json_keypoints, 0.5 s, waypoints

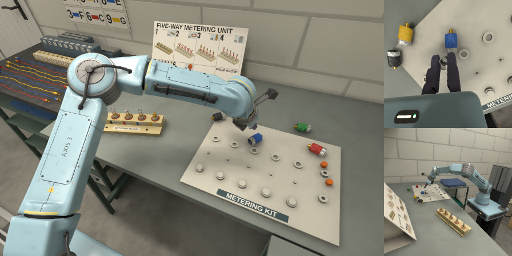R 640 -258 109, 46 -23 -85, -45 -89 0, 13. Base. Camera 118 -313 599, 63 33 -70, 42 -91 -5
{"arm": {"points": [584.3, -230.3, 211.1, 647.5, -243.8, 108.7, 632.6, -273.1, 108.6]}, "base": [0.0, 0.0, 0.000]}

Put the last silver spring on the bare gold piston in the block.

{"arm": {"points": [563.0, -57.6, 209.3, 628.4, -56.1, 107.6, 621.5, -85.6, 107.2]}, "base": [0.0, 0.1, 0.000]}
